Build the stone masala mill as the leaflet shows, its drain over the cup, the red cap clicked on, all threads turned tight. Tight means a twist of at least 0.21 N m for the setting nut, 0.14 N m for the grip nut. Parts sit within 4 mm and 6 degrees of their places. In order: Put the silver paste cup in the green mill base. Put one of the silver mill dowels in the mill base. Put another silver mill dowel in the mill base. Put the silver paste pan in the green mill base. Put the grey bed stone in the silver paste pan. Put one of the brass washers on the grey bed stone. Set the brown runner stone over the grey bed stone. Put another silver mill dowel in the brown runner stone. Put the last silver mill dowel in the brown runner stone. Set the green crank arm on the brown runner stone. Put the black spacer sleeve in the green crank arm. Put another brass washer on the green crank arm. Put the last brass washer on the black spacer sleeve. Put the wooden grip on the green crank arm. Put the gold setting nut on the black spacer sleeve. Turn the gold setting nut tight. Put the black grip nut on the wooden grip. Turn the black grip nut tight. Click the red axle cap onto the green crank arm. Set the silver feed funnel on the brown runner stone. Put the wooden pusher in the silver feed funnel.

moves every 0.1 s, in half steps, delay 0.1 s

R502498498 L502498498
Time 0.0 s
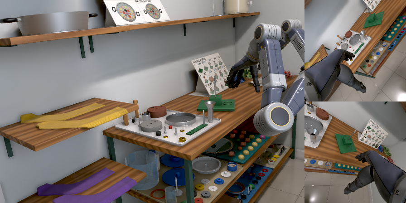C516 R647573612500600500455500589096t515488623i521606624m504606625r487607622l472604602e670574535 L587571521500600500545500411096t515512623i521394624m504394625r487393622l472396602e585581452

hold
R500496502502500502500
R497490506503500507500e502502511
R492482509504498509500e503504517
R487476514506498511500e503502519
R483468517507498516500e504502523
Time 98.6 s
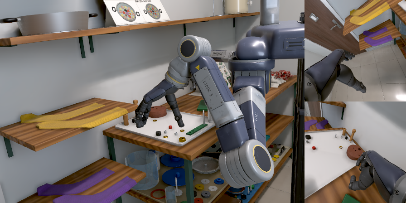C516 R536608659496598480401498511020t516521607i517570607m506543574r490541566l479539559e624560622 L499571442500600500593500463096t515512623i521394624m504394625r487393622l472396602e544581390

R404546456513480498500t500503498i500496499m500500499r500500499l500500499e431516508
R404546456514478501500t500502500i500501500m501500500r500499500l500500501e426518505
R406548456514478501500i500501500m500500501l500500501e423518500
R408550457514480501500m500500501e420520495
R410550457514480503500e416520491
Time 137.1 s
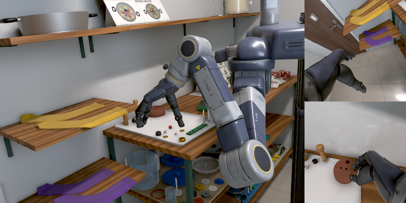C516 R501613668471594483443498582045t515516625i521576626m504577626r488576622l472583609e604550625 L499571442500600500593500463096t515512623i521394624m504394625r487393622l472396602e543581390

R448552495506496491500t500474500i500527499m500527500r500526500l500519496
R468546496505498495500t500478499i500522499m500527499r500523500l501516494
R488528498t500477493i500528491m500522495r500526494l500521488e470508497
Rt500478490i500527486m500523489r500528487l499520486e486496499
R502498500t502479488i500520488m500515491r500520489l499514489
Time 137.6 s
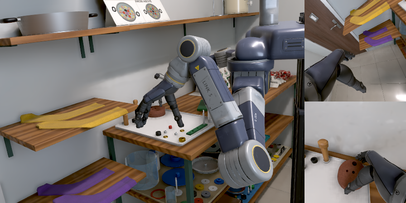C516 R494621668475595484442498581096t515477617i521619616m504617618r487619614l472615594e593554623 L499571442500600500593500463096t515512623i521394624m504394625r487393622l472396602e544581390

Rt501487491i500511492m500511493r500510493
R500500498500500498500t502494495m500506496r500504497l499505495
Rt499498498m500504497
R502500498
R502512498r500501499
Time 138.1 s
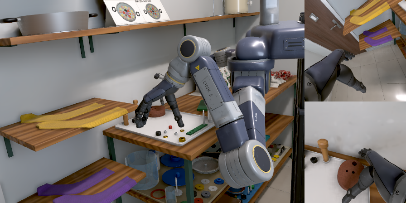C516 R494622668475596485442498581096t516468611i521625611m504626612r487626609l470621588e592554623 L499571442500600500593500463096t515512623i521394624m504394625r487393622l472396602e544581390

R502526498
R500530498
R500530498
R500526498
R502526498
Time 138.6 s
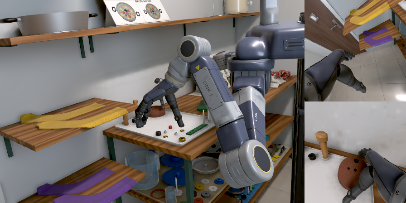C516 R494630668475596485442498581096t516468611i521625611m504626612r487627608l470622588e591559622 L499571442500600500593500463096t515512623i521394624m504394625r487393622l472396602e544581390

R502524500
R502520498
R502510498
R502502498
hold
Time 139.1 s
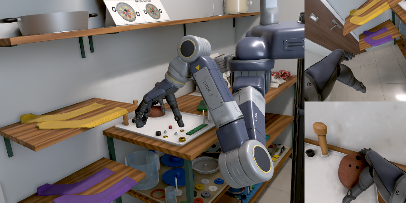C516 R494634668475596485442498581096t516468611i521625611m504626612r487627608l470622588e590562621 L499571442500600500593500463096t515512623i521394624m504394625r487393622l472396602e544581390

Rt500505503i500496504m500495504r500495504l501495505
Rt500506504
Ri500495504m500495504r500495504l501496504
Ri500498501m500495504r500495504l501496503
Rm500495503r500495504l500496504
Rt499501501m500499500r500495504l500496503
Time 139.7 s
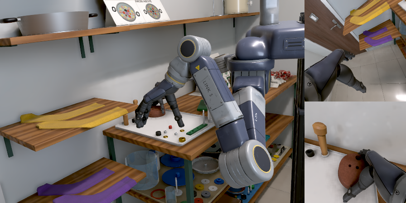C516 R494634668475596485442498582096t516474615i521622614m504620618r487619614l472614594e590562621 L499571442500600500593500463096t515512623i521394624m504394625r487393622l472396602e544581390

Rt499503502m500500499r500494503l500496504
Rt500504502r500494503l500495504
Rt500504502r500499500l500495504
Rt500504502r500499500
Rt500503502l500494504
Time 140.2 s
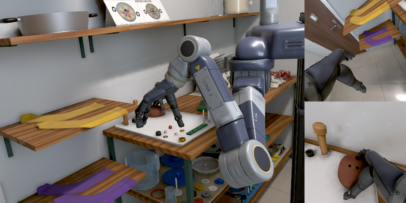C516 R494634668475596485442498581096t515479618i521622614m504620617r487616617l472607601e590562621 L499571442500600500593500463096t515512623i521394624m504394625r487393622l472396602e544581390

Rr500499500l500495503
Rt500502501l500499501
Rt500502501r501500500
Rr500501500
hold
Rt500504502
hold
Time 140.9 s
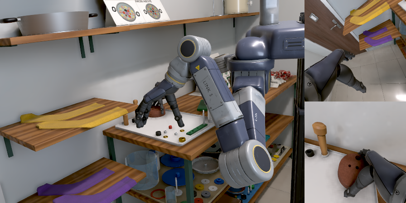C516 R494634668475596485442498581096t515482620i521622614m504620617r487616616l471605602e590562621 L499571442500600500593500463096t515512623i521394624m504394625r487393622l472396602e544581390

Rt500504502
Rt500504501i500497502m500498501r500498501l500507495
Rt501505501i500496502
Rt501505501i500495502m500497501
Rt500505501i500495502m500497501r500497501
